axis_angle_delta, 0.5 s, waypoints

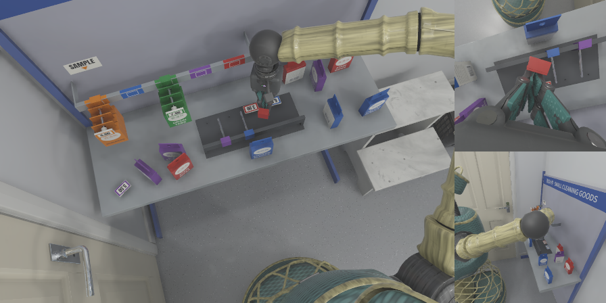R 688 -133 144, -12 2 -99, 64 77 -7, 4. Camera 257 143 1115, 33 -10 -94, -43 -90 -5

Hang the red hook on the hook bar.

position: 1.5 1.7 7.3; rotation: -0.10 -0.07 -0.99 50.3; gripper: 0.0
